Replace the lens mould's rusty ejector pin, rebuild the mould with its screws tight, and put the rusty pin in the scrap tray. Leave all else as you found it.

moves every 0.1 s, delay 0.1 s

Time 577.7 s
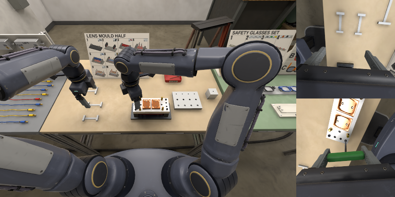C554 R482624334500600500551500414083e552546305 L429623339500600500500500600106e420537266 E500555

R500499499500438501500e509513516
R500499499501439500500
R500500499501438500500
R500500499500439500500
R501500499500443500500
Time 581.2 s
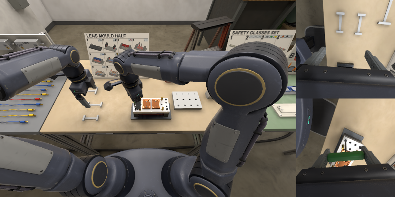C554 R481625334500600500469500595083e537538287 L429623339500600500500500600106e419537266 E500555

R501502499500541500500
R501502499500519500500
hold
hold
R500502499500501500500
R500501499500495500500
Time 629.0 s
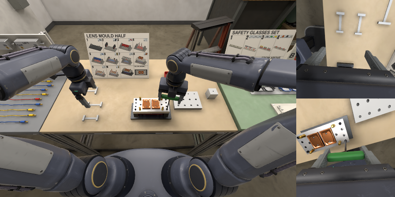C554 R525624335500600500597500478083e575539281 L429623339500600500500500600106e419537266 E500555

R501501499500547500500
R501501499500560500500
R501501499500562500500
R501501499500562499500
R500501499500561499500
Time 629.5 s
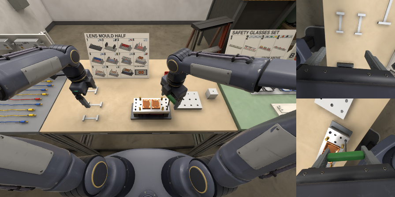C554 R525624335499600500538500408083e573538279 L429623339500600500500500600106e419537267 E500555

R501501499500563500500
R501501499500562500500
R501501499500563500500
R501501499500562499500
R501501499500563500500
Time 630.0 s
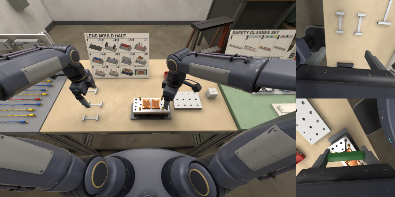C554 R525625335500600500434500425083e570537278 L429623339500600500500500600106e419537267 E500555

R501501499500562500500
R501501498500563500500
R501501498500562499500
R501501499500562499500
R501501499500562500500
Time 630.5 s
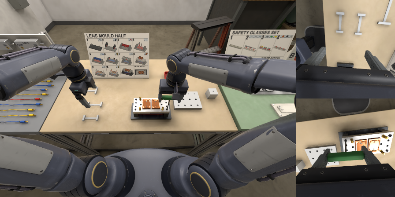C554 R525625334500600500401500513083e569536277 L429623339500600500500500600106e419537267 E500555

R501501499500562500500
R501501499500564500500
R500502499500564499500
R500502499500563499500
R501502499500561500500
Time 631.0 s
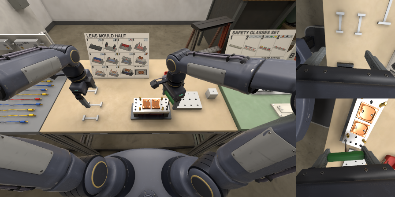C554 R524625335500600500467500595083e566535276 L429623339500600500500500600106e419537267 E500555

R501502499500562500500
R501502499500562500500
R500502499500559500500
R500502499501538500500
hold
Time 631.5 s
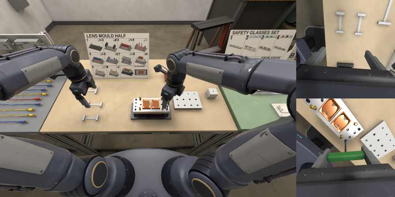C554 R524625335500600500568500574083e563534275 L429623339500600500500500600106e419537267 E500555

R501501499500503500500
hold
hold
R500498499
R500495498500497500500
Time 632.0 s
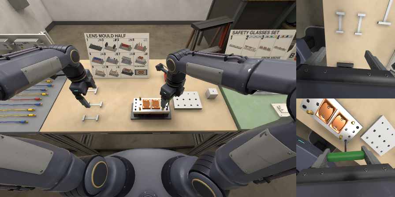C554 R524625335500600500569500572083e564534274 L429623339500600500500500600106e419537267 E500555

R500495498500477500500
R501497498501454500500
R501499499500442500500
R500499499500439500500
R500500499500439500500
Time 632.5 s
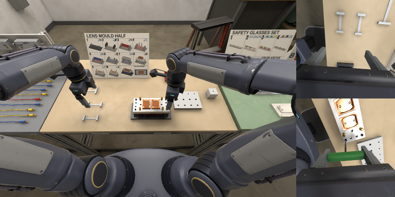C554 R524623334500600500501500600083e565535275 L429623339500600500500500600106e419537266 E500555

R501500499500438500500
R501499499500438500500
R501499499500439500500
R501499499500439500500
R501500499500438500500
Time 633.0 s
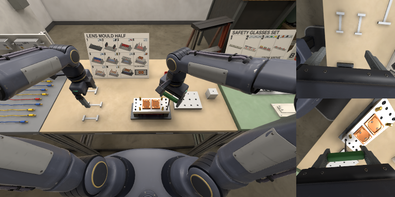C554 R525623334500600500412500547083e568535276 L429623339500600500500500600106e419537266 E500555

R501499499500438500500
R501499499500439500500
R500499499500439500500
R500500499500438500500
R500500499500438500500
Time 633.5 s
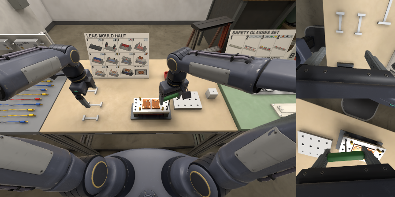C554 R525623334500600500418500442083e570536277 L429623339500600500500500600106e419537266 E500555

R501500499500438500500
R501499500500439500500
R500499500501439500500
R499499499501439500500
R500500499500439500500
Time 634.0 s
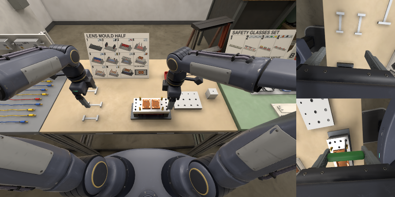C554 R525623334500600500514500401083e572537278 L429623339500600500500500600106e419537266 E500555

R500500499500438500500
R500499499500439500500
R500499499500439500500
R500500499500443500500
R501501499500462500500
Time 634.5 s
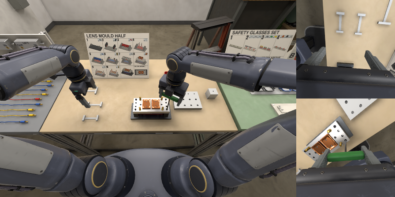C554 R524623335500600500594500466083e574538280 L429623339500600500500500600106e419537266 E500555

R501501499500485500500
R500502499
R500503499
R500503499
R501502499501504500500
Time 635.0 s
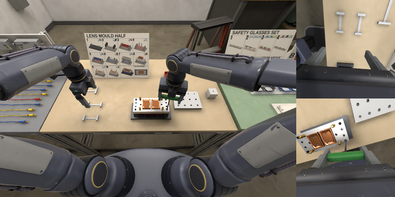C554 R525625335500600500598500479083e574539281 L429623339500600500500500600106e419537266 E500555

R501502499501524500500
R501502499500547500500
R501502499500560500500
R501502499500562500500
R501502499500563500500
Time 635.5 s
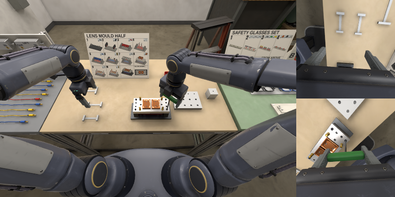C554 R525625335499600500557500418083e573538279 L429623339500600500500500600106e419537267 E500555

R501502499500563500500
R501502499500563500500
R501502499500563499500
R501502499500562499500
R501502499500562500500
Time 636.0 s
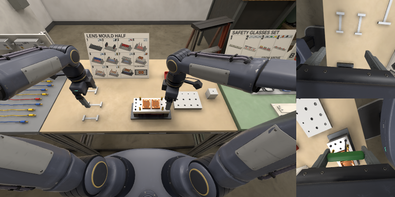C554 R525625335500600500452500412083e571537278 L429623339500600500500500600106e419537267 E500555

R501502499500562500500
R501502499500562500500
R501502499500562500500
R501502499500562500500
R501502499500562500500
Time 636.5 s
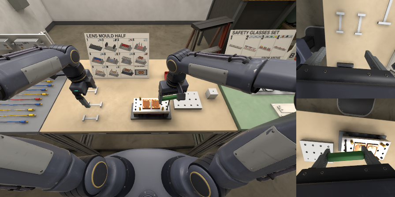C554 R525625335499600500400499491083e569536277 L429623339500600500500500600106e419537267 E500555

R501502499500563499500
R501502499500563499500
R501502499500563500500
R501502499500563500500
R501502499500563500500
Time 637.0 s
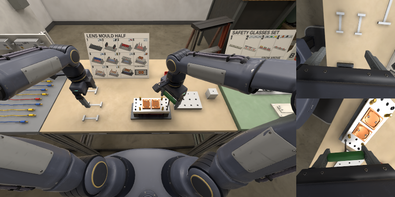C554 R525625335500600500456500590083e566535276 L429623339500600500500500600106e419537267 E500555

R500502499500563500500
R500502499500562500500
R500502499500562500500
R501502499500558500500
R501502499500538500500
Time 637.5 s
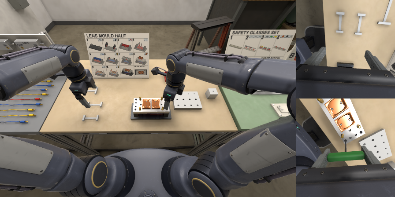C554 R524625335500600500559500581083e564534275 L429623339500600500500500600106e419537267 E500555

R501502499500516500500
hold
hold
R500498498
R500496498501497500500
R500495499501477500500
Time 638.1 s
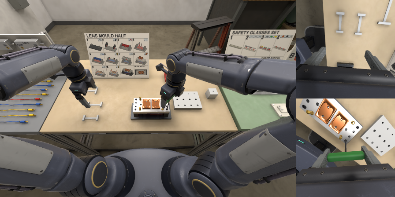C554 R525625334500600500569500572083e564534274 L429623339500600500500500600106e419537266 E500555

R500497499500454500500
R501499499500441500500
R501500498500438500500
R501499498500439500500
R500499499500439500500
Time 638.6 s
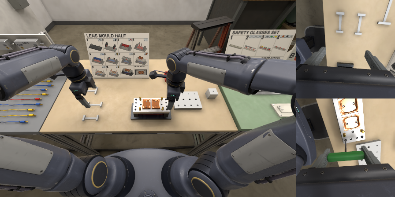C554 R525624334500600500490500600083e566535275 L429623339500600500500500600106e419537266 E500555

R500499500500438500500
R501500499500438500500
R501500499500439500500
R501499499500438500500
R501499499500438500500
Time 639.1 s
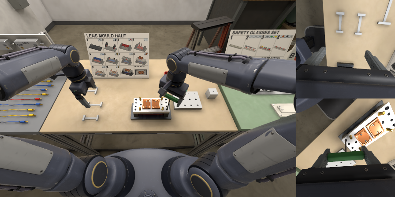C554 R525624334500600500407500536083e568536276 L429623339500600500500500600106e419537266 E500555

R501499499500439500500
R501500499500440500500
R500500499500440500500
R500500499501439500500
R500499499501439500500
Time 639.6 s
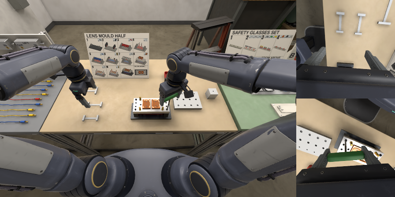C554 R525624334500600500425500434083e570536277 L429623339500600500500500600106e419537266 E500555

R501499499500438500500
R500499500500439500500
R500500500500439500500
R500500499500439500500
R500499499500438500500
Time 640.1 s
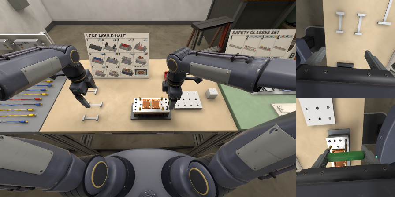C554 R525624335500600500525500403083e572537279 L429623339500600500500500600106e419537266 E500555

R500499499501439500500
R500499499501438500500
R500500499500443500500
R500501499500463500500
R501501499500484500500
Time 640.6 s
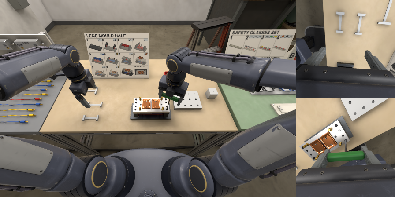C554 R524624335500600500596500474083e574538280 L429623339500600500500500600106e419537266 E500555

R501502498
R500503499
R500503499
R501502499500504500500
R501502499500524500500
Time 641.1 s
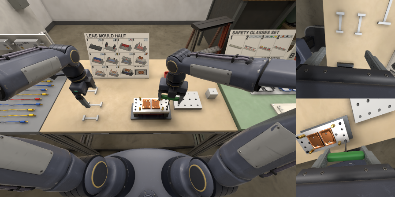C554 R524625335500600500598500479083e574538280 L429623339500600500500500600106e419537266 E500555

R501502499500546500500
R501502499500558500500
R501502499500560500500
R501502499500561500500
R501502499500562500500
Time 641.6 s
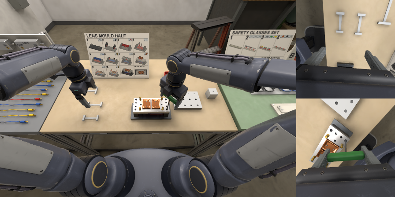C554 R525625335500600500550500413083e572538279 L429623339500600500500500600106e419537267 E500555

R501502499500562500500
R501502499500562500500
R501502499500561500500
R501502499500560500500
R501502499500560499500
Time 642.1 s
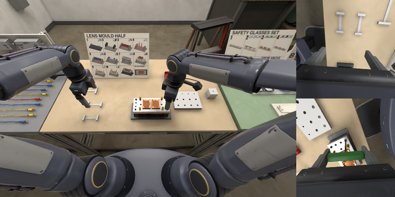C554 R525625335499600500455500411083e571537278 L429623339500600500500500600106e419537267 E500555

R501502499500561499500
R501502499500562500500
R501502499500561500500
R501502499500562500500
R501502499500562500500
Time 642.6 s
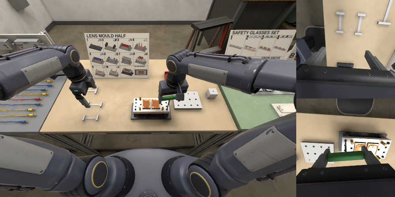C554 R525625335500600500400500495083e568536277 L429623339500600500500500600106e419537267 E500555

R501502499500561500500
R501502499500560500500
R501502499500561500500
R501502499500561500500
R500502499500560500500
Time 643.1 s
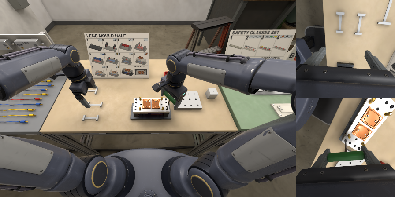C554 R525625335500600500449500586083e566535276 L429623339500600500500500600106e419537267 E500555

R500502499500561500500
R500502499500562500500
R501502499500558500500
R501502499500545500500
R501502499500527500500
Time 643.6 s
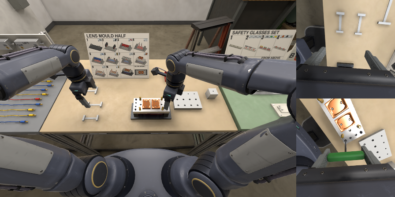C554 R524625335500600500557500582083e563534274 L429623339500600500500500600106e419537267 E500555

R501502499500519500500
R501502499500518500500e494498499
R501503499500518500500e484496495
R500503499500518500500e473495491
R500503499500517500500e466495488
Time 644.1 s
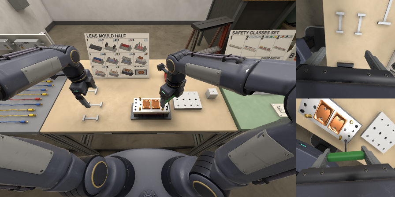C554 R524625335500600500579500562083e558533272 L429623339500600500500500600106e419537267 E500555

R500503499500516500500e466497488
R501503499500512500500
hold
hold
hold
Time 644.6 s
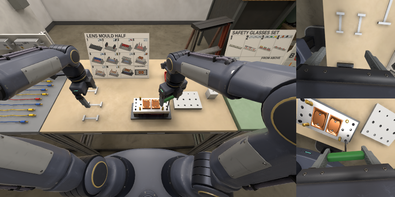C554 R525625335500600500587500549083e550532269 L429623339500600500500500600106e419537267 E500555

R501502499500499500500e494500500
R501500499500494500500e494499498
R501488499500482500500
R504476501500469500500
R520475508500457500500
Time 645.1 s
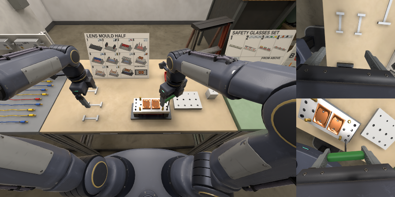C554 R525621335500600500572500569083e552532267 L429623339500600500500500600106e420537266 E500555

R539485516500451500500
R552493523500450500500
R558497526500451500500
R561499527500451500500
R561500527501450500500
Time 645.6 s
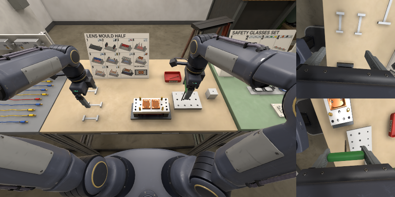C554 R551617347499600499493501600083e561534273 L429623339500600500500500600106e419537266 E500555

R560500526501451499500
R560499527501451499500
R561499528500450499500
R560500527500451500500
R561501527501451500500
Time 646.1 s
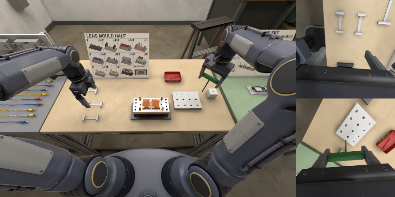C554 R582617361500600499419500558083e566539287 L429623339500600500500500600106e419537266 E500555

R558503526501453500500
R548513522501460499500
R534525516501471499500
R519533508501482500500
R507532503500492500500
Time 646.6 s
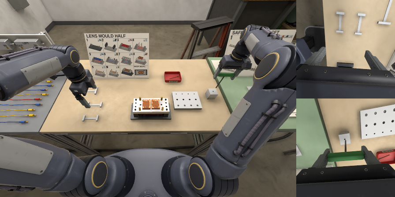C554 R603626371500600500400500502083e573548301 L429623339500600500500500600106e419537266 E500555

R501521500
R499508499
hold
hold
R498500501
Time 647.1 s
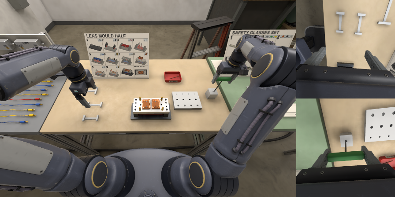C554 R604632371500600500400500500083e574549303 L429623339500600500500500600106e419537266 E500555

R497501503
R497503503
R499506500
R500513499
R500519499501500500500
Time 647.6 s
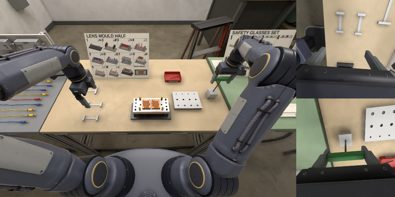C554 R603635372500600500400500500083e574550304 L429623339500600500500500600106e419537266 E500555

R499522499
R499521499
R500518499
R500512499
R500505499
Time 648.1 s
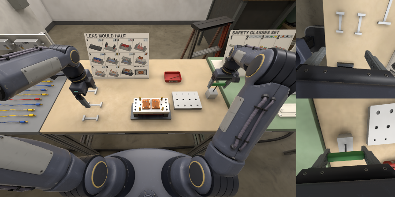C554 R603645372500600500400500500083e575553307 L429623339500600500500500600106e419537266 E500555

hold
hold
hold
R500499499500500500527
hold
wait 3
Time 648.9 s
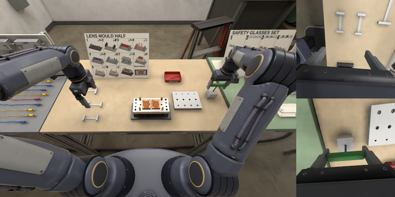C554 R603645372500600500400500500102e575553307 L429623339500600500500500600106e419537266 E500555

hold
hold
hold
R500492499
R500477499
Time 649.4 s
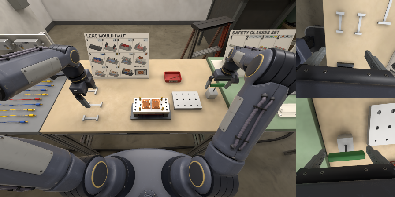C554 R603644372500600500400500500110e575552307 L429623339500600500500500600106e419537266 E500555

R500465499e494492492
R499463499
R499463499
R500463499
R500471499
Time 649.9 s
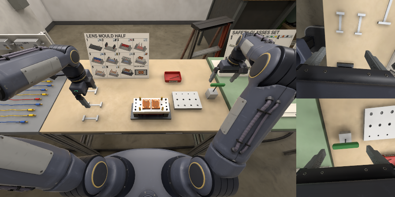C554 R603626372500600500400500500110e573548302 L429623339500600500500500600106e419537266 E500555

R500485499
hold
hold
hold
hold
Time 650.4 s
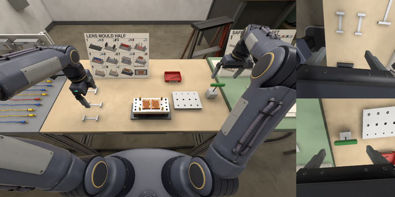C554 R603623372500600500400500500110e573548301 L429623339500600500500500600106e419537266 E500555

hold
hold
hold
hold
hold
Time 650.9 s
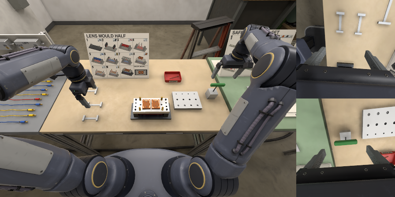C554 R603623372500600500400500500110e573548301 L429623339500600500500500600106e419537266 E500555

done
